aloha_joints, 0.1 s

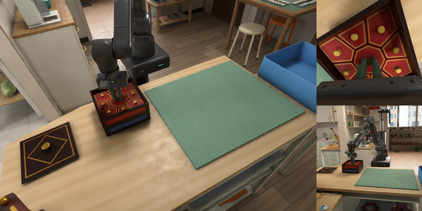R joints 28 37 90 0 53 -5, 449 -285 92, -1 0 -100, -39 -92 0, 13. Torso joints 473. Base. Camera 1037 -361 616, -64 28 -72, 45 89 -6
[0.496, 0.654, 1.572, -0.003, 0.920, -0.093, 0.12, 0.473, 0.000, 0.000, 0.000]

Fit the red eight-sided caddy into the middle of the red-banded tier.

[0.496, 0.656, 1.571, -0.003, 0.919, -0.094, 0.38, 0.473, 0.000, 0.000, 0.000]
